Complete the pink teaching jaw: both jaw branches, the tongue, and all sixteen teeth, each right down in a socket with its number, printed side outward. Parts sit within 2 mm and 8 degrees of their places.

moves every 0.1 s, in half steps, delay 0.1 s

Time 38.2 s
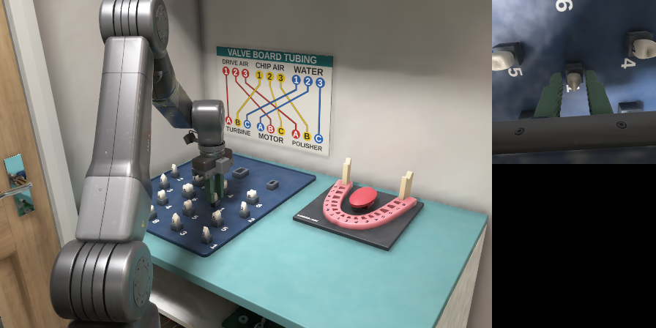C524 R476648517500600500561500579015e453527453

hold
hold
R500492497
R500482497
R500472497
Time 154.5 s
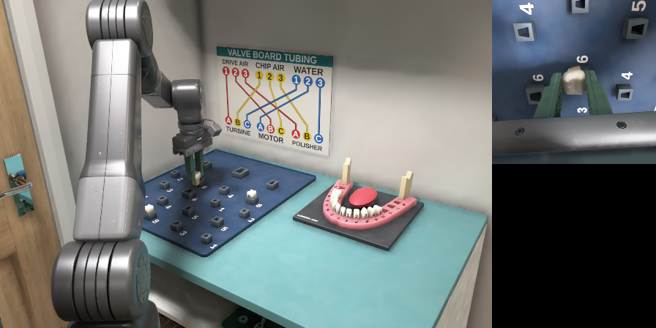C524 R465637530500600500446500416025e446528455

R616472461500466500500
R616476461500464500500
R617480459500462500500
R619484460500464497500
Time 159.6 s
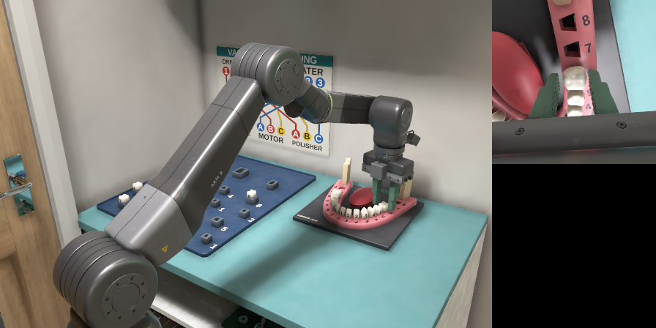C524 R582643493500600500563500423033e509549446

R468456503500508500500
R437460510500514500509
R408468515500520500500
R388476517500524500500
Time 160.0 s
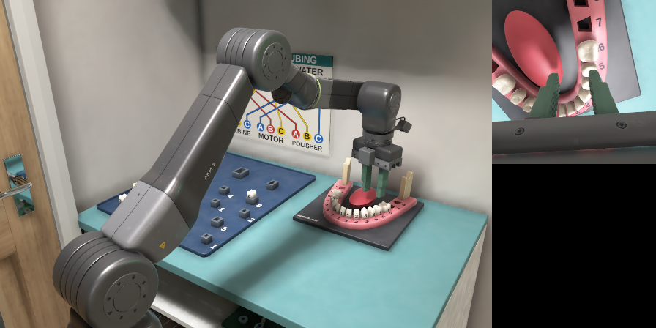C524 R573634494500600500557500418033e504542445

R380482518500526500500
R378486517500528500500
R378490517499528502500
R378492517500528503500
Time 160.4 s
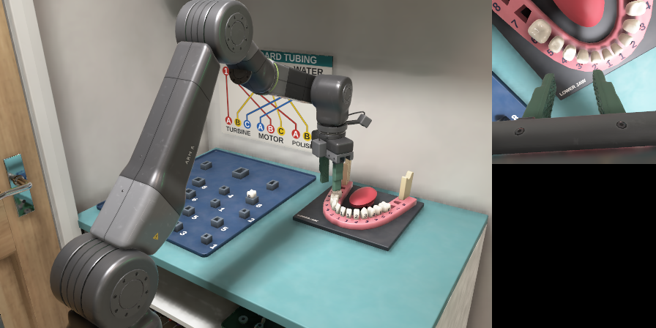C524 R546631499501600500539500408042e488530443

R380494518502528501500
R378494517500528500500
R378496517500526500500
R380498518500526500500
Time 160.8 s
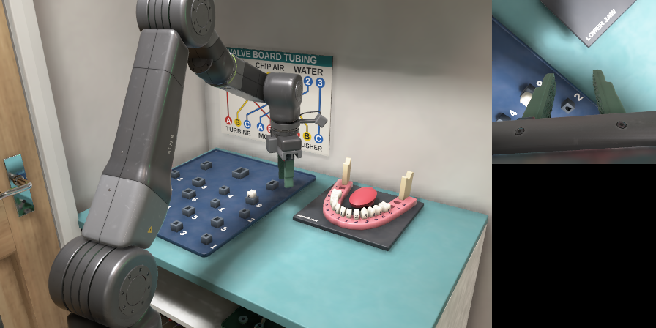C524 R519630503501600500518500402042e473522441

R381498517500528503500
R381498517500528503500
R381500517500528500500
R378502517500528500500
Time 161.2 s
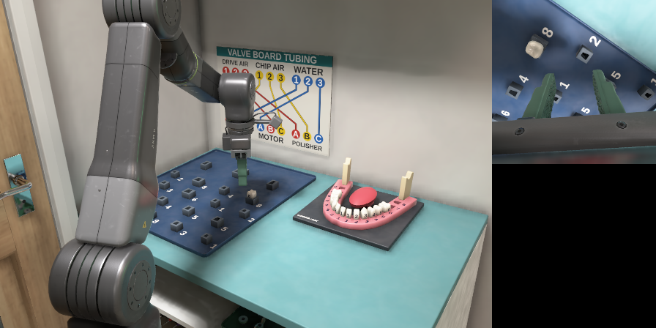C524 R489630508501600500494500400042e457518439

R378502517502528501500
R381504517502528501500
R381504517502528501500
R381506517500526503500
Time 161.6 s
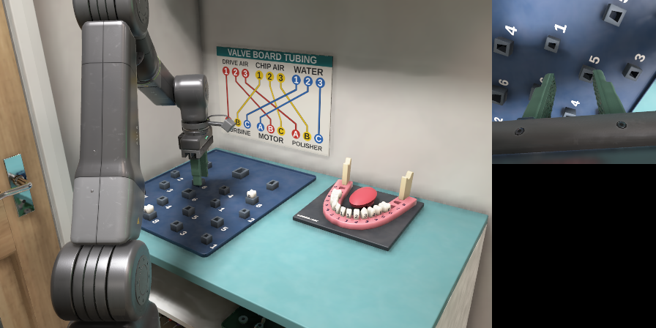C524 R465631512501600500475500403042e448517439

R381508517500526503500
R381510517500528500500
R381510517500528500500
R384514516502528501500
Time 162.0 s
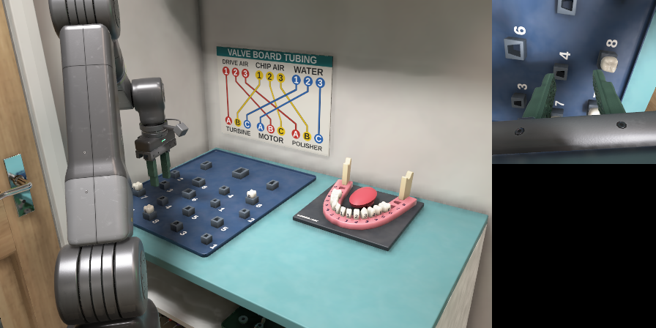C524 R435633516501600499453500412042e433520442

R395520515502524501500
R412522513502520501500
R441522508500514503500
R470520502500508503500
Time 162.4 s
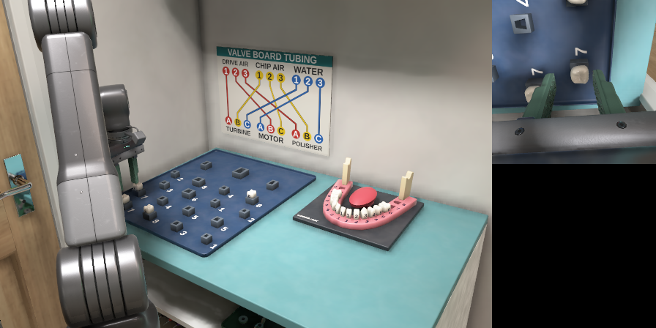C524 R415638519500600500440500420042e424524446

R490510500
hold
hold
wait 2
R504500498
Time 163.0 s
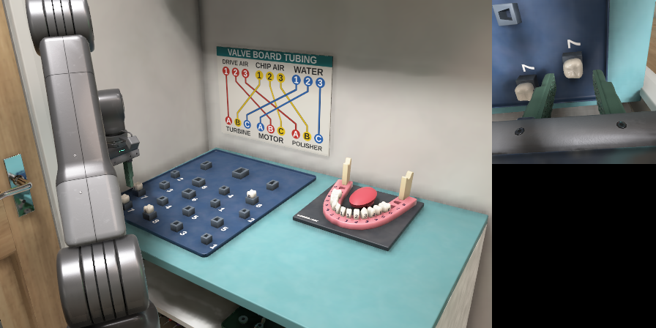C524 R414640520500600500439500421042e423525446

R505500496
hold
hold
hold
R501510498
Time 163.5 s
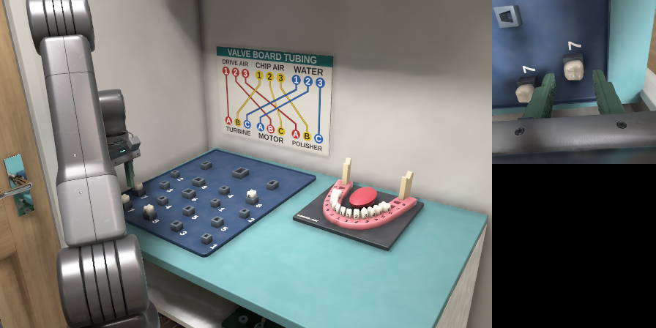C524 R415640520500600500439500421042e424525446

R501522498
R501528498
R500528497
R500522497
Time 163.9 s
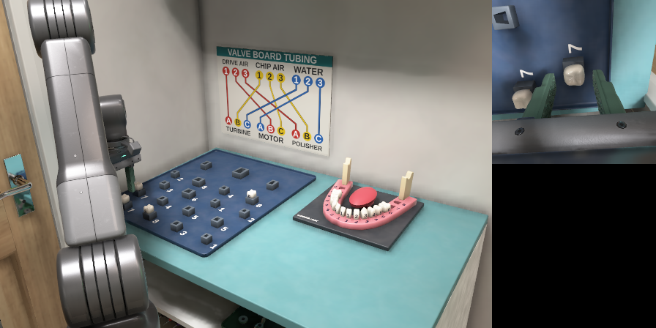C524 R415644520500600500439500421042e423526448

R501514498500500500460
R501506498500500500460
R501500498500500500460
R500498497500500500460
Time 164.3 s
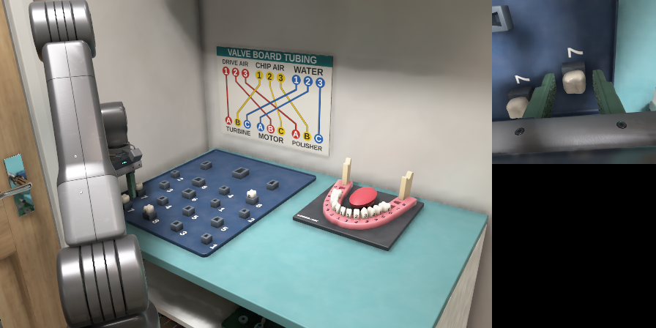C524 R415648520500600500439500421029e422528450

hold
hold
hold
R501490498
R501482498
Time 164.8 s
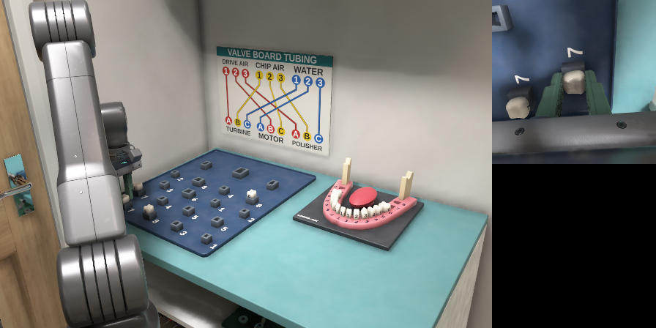C524 R415648520500600500439500421024e422528450

R501472498
R505466496
R530460493500494500500
R560458491500486500500
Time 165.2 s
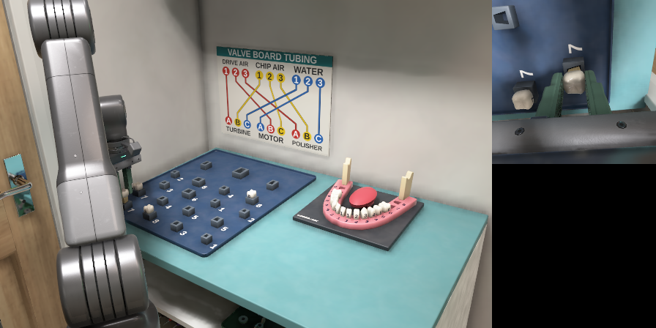C524 R416642519500600500439500420023e425525446

R591464487500478500500
R613472484500474500500
R622476483500472500500
R623480481500472497500
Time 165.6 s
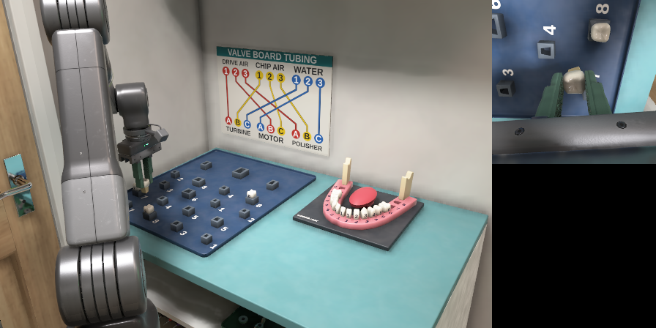C524 R434635517499600500452500412023e433521443

R623482484500472497500
R625484483500472500500
R625486483500472500500
R625486483501472498500
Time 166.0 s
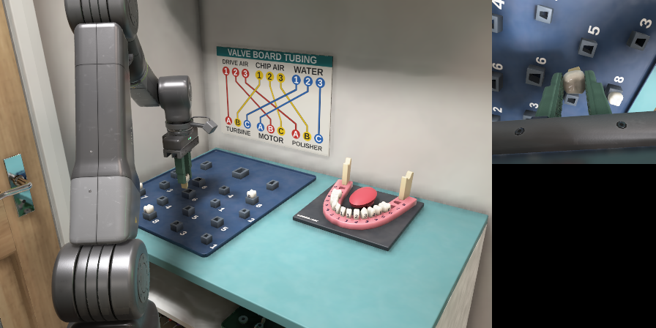C524 R461631514499600500472500404023e445518440

R625488483500470497500
R625488483498470499500
R623490481500472500500
R625492483501472498500
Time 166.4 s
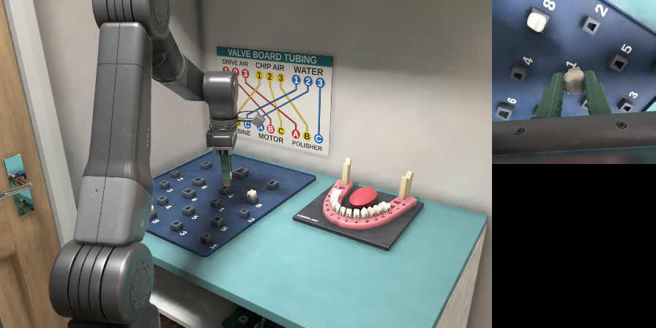C524 R489629510500600500494499400023e457519440

R623494481500472497500
R622494483500472500500
R623494484500470500500
R625496483501470498500
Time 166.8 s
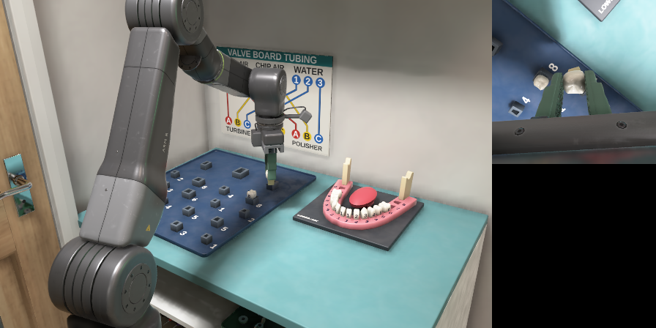C524 R517627507499600500516500401023e470522441

R623496481500472497500
R622498483498472499500
R623500484500472500500
R623502484501472498500
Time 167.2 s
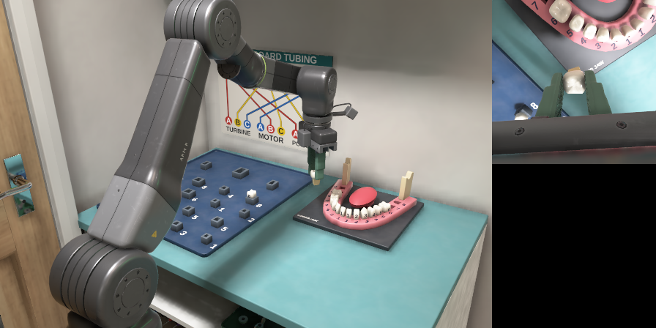C524 R545627503500600500538500407023e485529444

R622504483501470498500
R619506483501472498500
R611512484500474500500
R595518488500478500500
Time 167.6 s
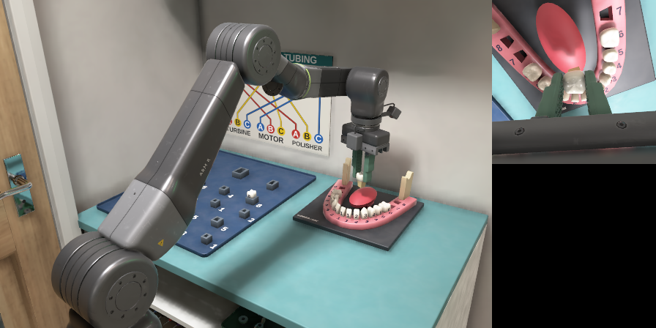C524 R572628500499600500557500418023e502542446

R565520492500486497500
R532518494500492497500
R510508497
hold
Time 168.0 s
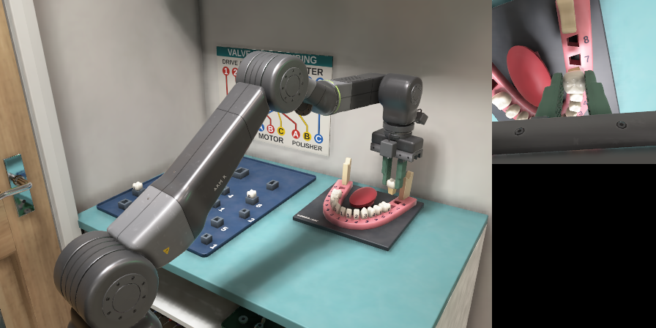C524 R588633497500600499567500426023e512554448

hold
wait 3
R496498499
R494498501
hold
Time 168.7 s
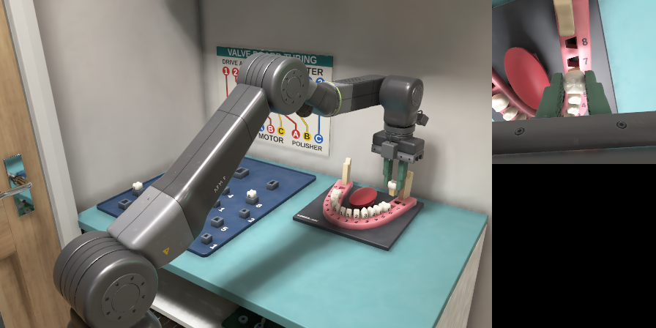C524 R588633498500600500567500426023e512554448

hold
hold
R498512499
R498528499
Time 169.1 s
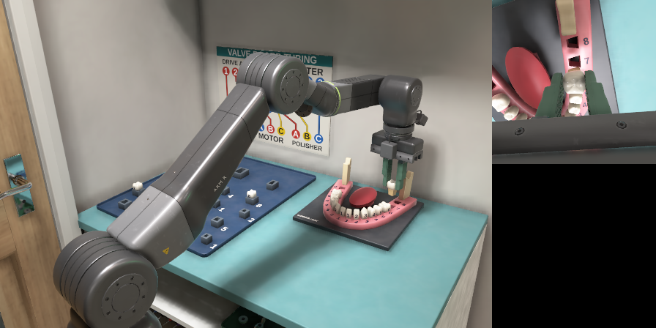C524 R588633498500600500567500426023e512554448

R498534499
R498530499
R498524499
R498520499
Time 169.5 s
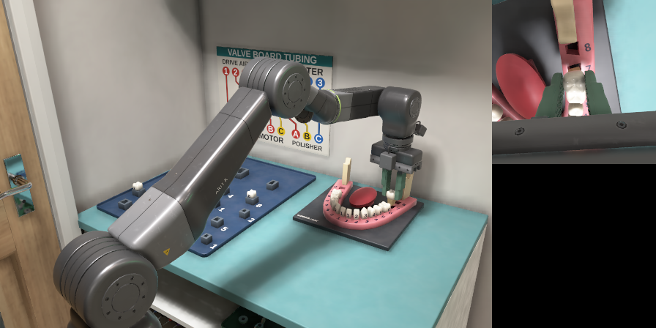C524 R588640498500600500567500426023e513556449

R498518499
R497516500
R497512500
R498508499
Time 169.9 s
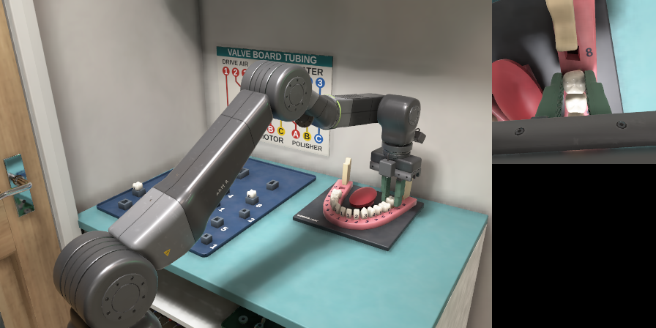C524 R588645498500600500567500426023e513557450

hold
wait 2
R497500500500500500510
R497500500500500500508
hold
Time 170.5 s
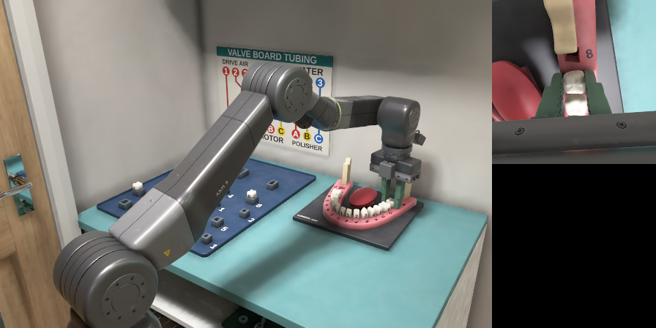C524 R588646498500600499567500426023e514558450

hold
hold
hold
R497492498
R497482498
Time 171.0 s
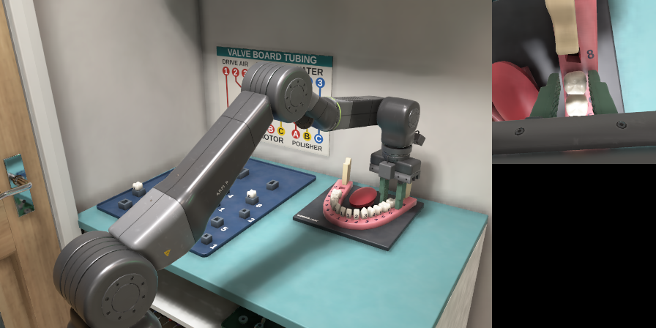C524 R588646498500600500567500426031e514558450

R498470499
R498460499
R483456502500494500500
R453458509500486500500
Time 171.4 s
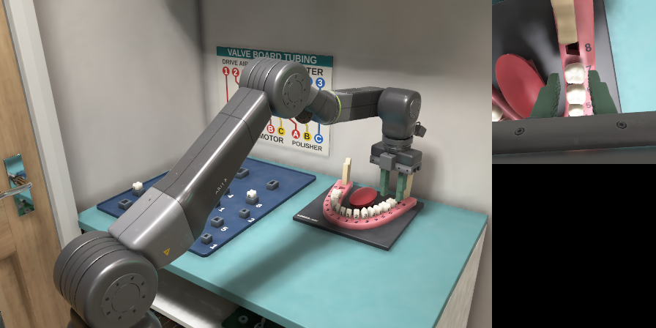C524 R587638498500600500568500427031e512554449

R418466518500478500510
R395472525500470500500
R382480528500464500500
R378484527500464500500
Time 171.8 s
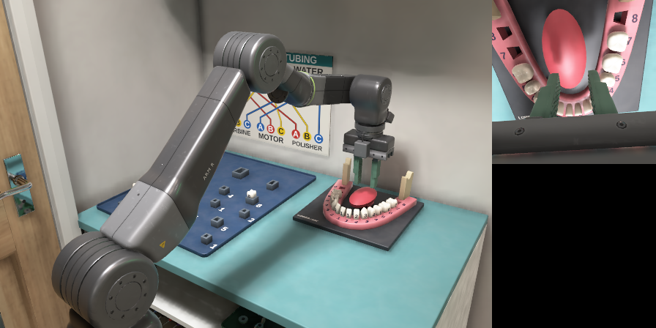C524 R569632503500600500580500441031e502544448

R378488527500464500500
R378490527502464501500
R378492527500464503500
R378494527499464502500
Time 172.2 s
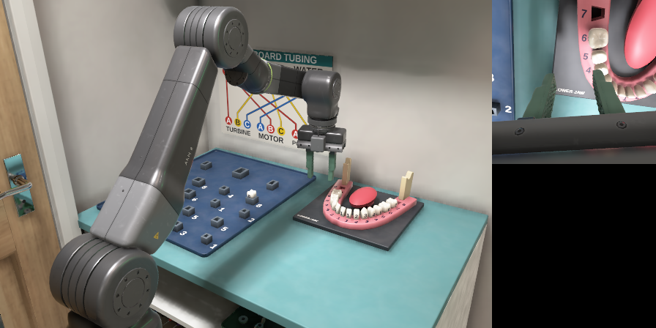C524 R538630510500600500595500469041e482531447

R380496528500464500500
R380496528500464500500
R379498526500466500500
R378500527502466501500
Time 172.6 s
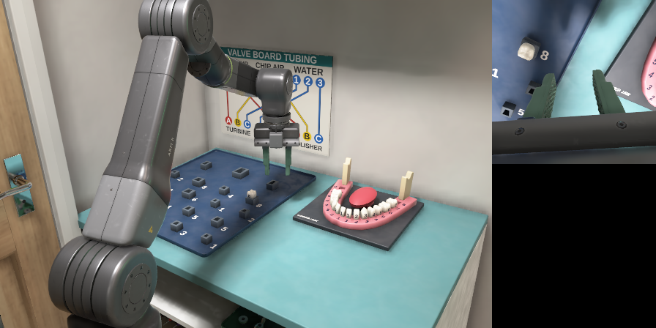C524 R515630516501600500600499493041e472527447

R381498527500464503500
R381500527499464502500
R381502527500464500500
R378502527502464501500
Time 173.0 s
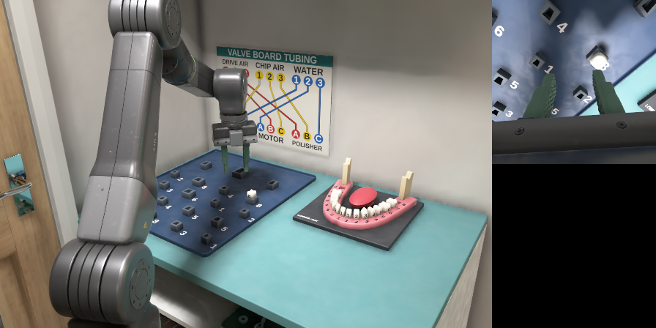C524 R488630522500600500598500520041e459524448

R379504526502464501500
R381506527499464502500
R381506527499464502500
R381508527502464501500
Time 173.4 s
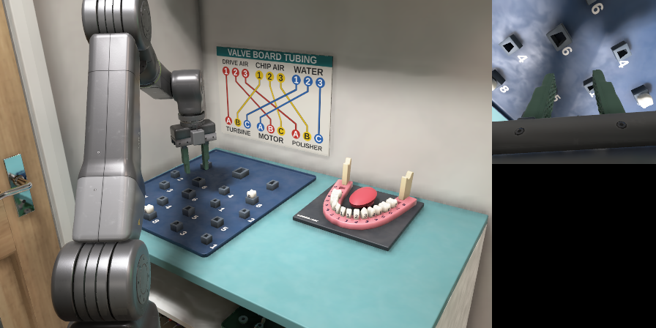C524 R461631529500600499588500547041e446525450

R380510524502466501500
R382512525500466500500
R389516526500466500500
R399520523502470501500
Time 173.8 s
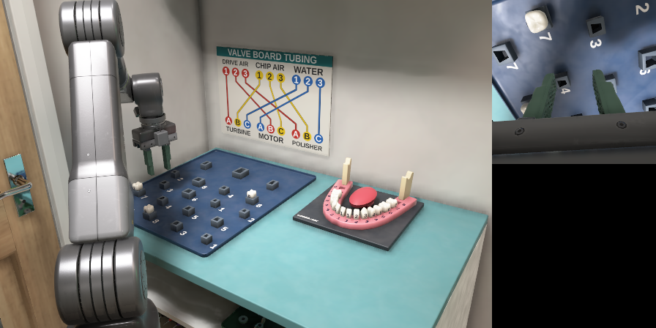C524 R434634535501600500573500569041e434529454

R423522514500478503500
R457522507500486503500
R480516503502494501500
hold
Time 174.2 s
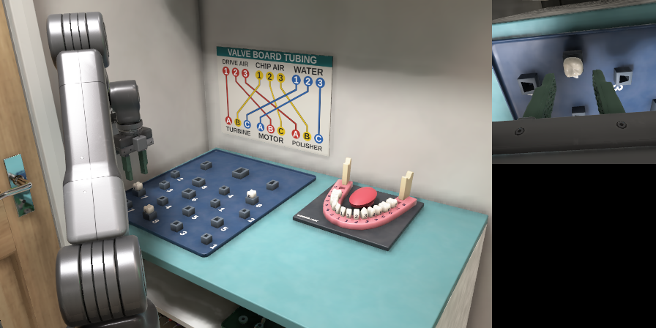C524 R420639539500600500561500579041e425534458

R500500497500500500500
R501498498
hold
R501504498
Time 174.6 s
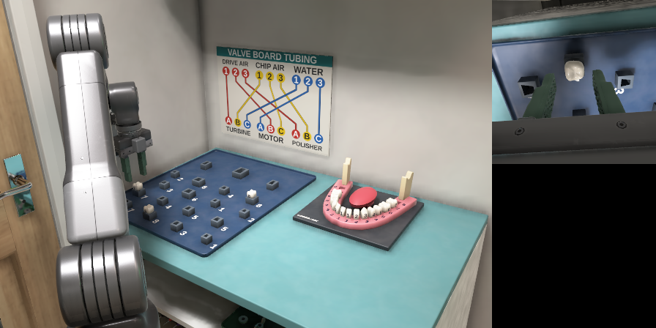C524 R419640539500600500561500579041e425535459

R502516497
R502524497
R501528498
R500526497
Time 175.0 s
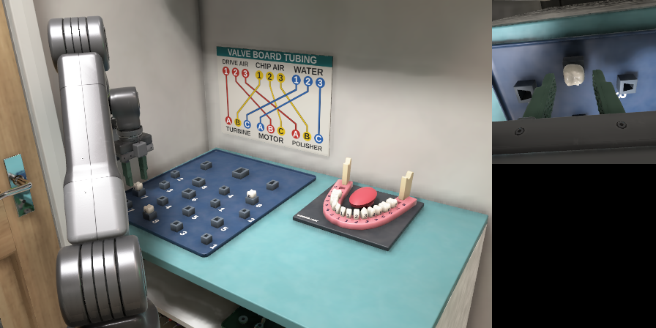C524 R419645539500600500561500579041e424537460

R500518497
R500508497500500500460
R500502497502500501460
R500500497502500501460
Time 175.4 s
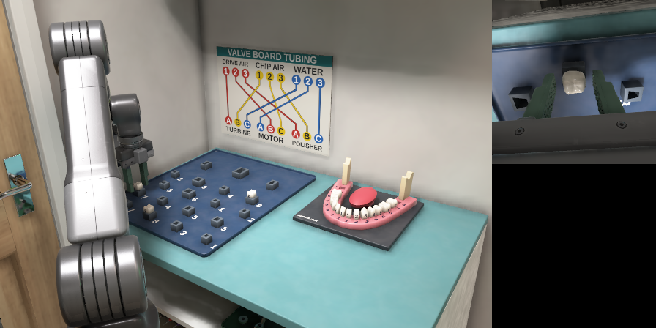C524 R419648539500600500561500579041e424538462

hold
R501498498500500500475
hold
R500494497
R500486497
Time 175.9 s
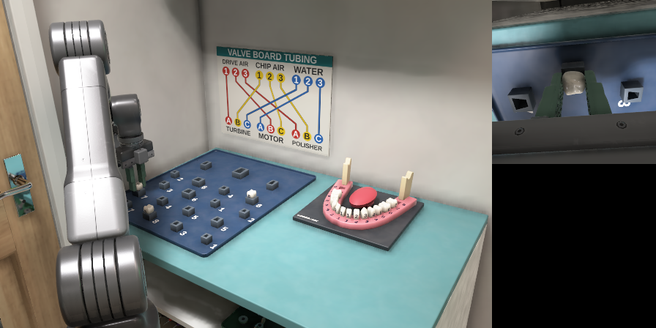C524 R419648539500600500561500579024e424538461

R500476497
R500468497
R515462497500504500500
R540458493500510500500
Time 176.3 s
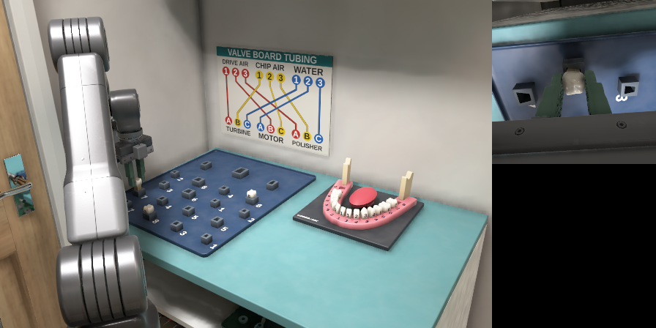C524 R420643539500600500562500579023e425535459

R573458488500518500500
R599464483500528500500
R613470481500532500500
R619476480498532499500
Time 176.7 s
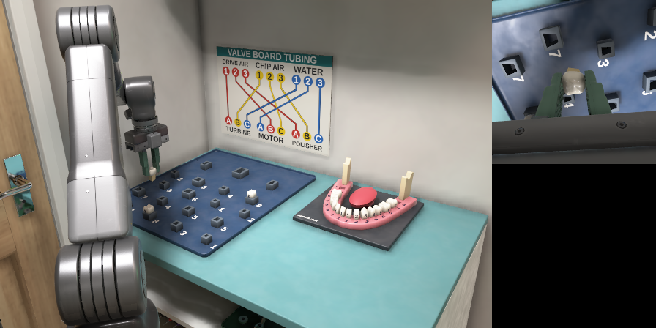C524 R434635537499600500572500569023e433530456

R619478480498534499500
R619480480501534498500
R620484482501532498500
R620486482498534499500
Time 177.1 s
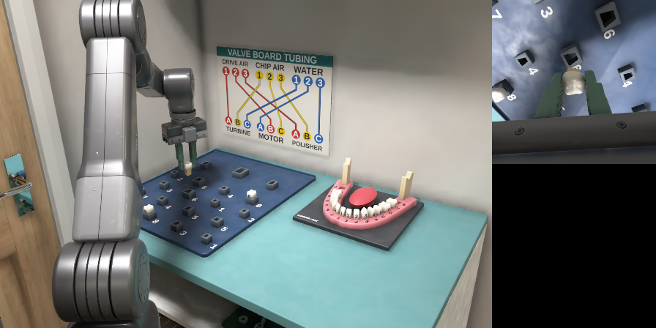C524 R461631533500600500587500549023e445527453

R620488482498534499500
R619488480501534498500
R619490480501534498500
R620492482500532500500
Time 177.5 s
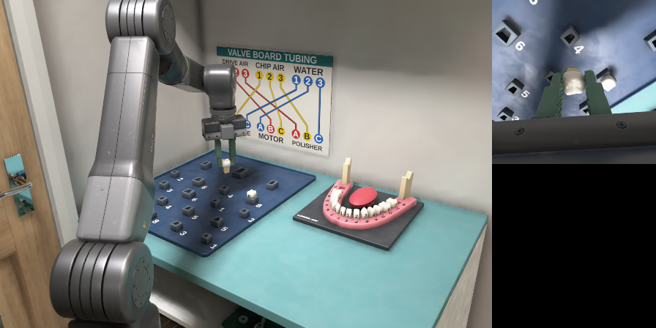C524 R487628529500600500597500524023e457527452

R620494482500532500500
R621494480500534500500
R621496480501534498500
R620498482500534497500
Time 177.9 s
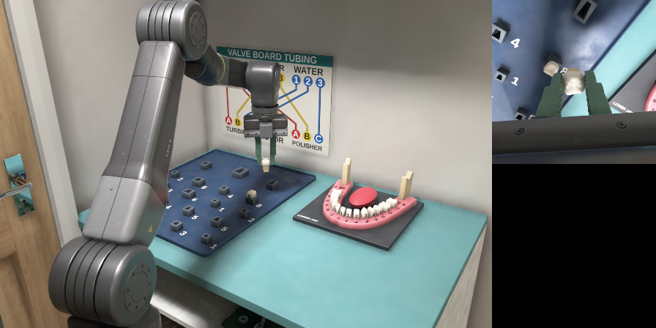C524 R518627525499600500600501495023e474532453

R617502482498534499500
R619506480500534500500
R613510481501532498500
R601514484501528498500
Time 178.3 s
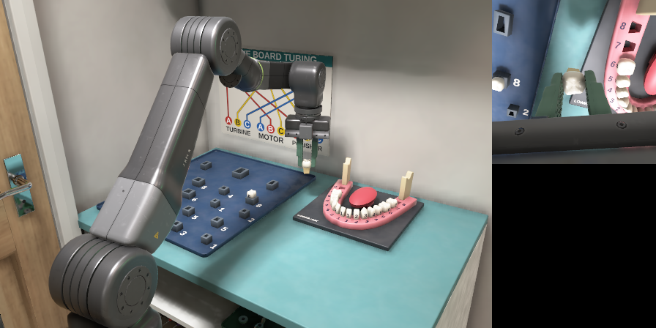C524 R541628522499600500596501473023e485538455

R574518489501520498500
R543520493500512500500
R518514496500506500500
R504506498
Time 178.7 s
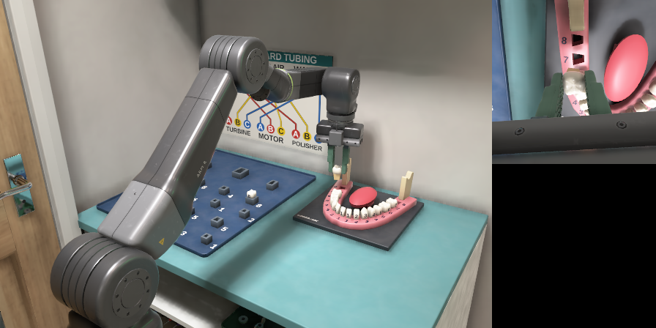C524 R559632519499600500590501457023e495547457

hold
hold
hold
R500514500
